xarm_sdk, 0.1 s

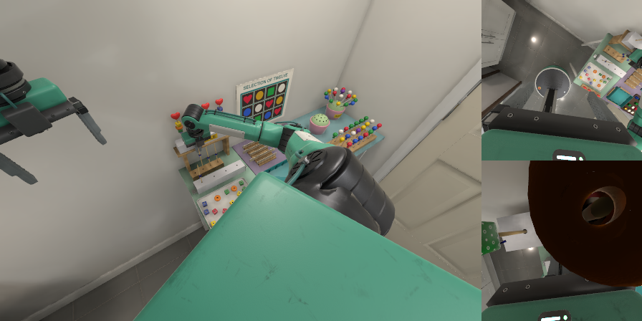R 614 -427 174, 19 -7 -98, -35 -94 0, 3. L 498 -58 526, 0 0 -100, 0 -100 0, 110. Camera 102 -65 775, 39 -53 -75, -80 -59 0
right.set_servo_cartesian([613.7, -427.3, 173.7, -179.9, -11.9, -20.8])
right.set_gripper_position(22)
left.set_servo_cartesian([497.8, -57.8, 526.3, -179.9, 0.1, 0.0])
left.set_gripper_position(850)

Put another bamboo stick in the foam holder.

right.set_servo_cartesian([607.8, -427.0, 186.9, -179.9, -11.8, -15.0])
right.set_gripper_position(0)
left.set_servo_cartesian([497.7, -57.7, 526.4, -179.9, 0.1, 0.0])
